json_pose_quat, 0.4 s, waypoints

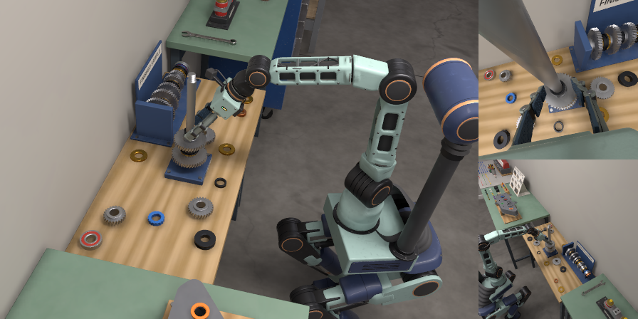R 546 -152 169, 57 -17 -81, -28 -96 0, 63. Base. Camera 639 1014 1136, -15 -72 -68, -99 12 9
{"arm": {"position": [0.546, -0.152, 0.169], "rotation": [0.045, 0.941, -0.135, 0.308], "gripper": 0.063}, "base": [0.000, 0.000, 0.000]}

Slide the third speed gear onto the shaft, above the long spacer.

{"arm": {"position": [0.488, -0.179, 0.175], "rotation": [0.061, 0.932, -0.183, 0.306], "gripper": 0.101}}
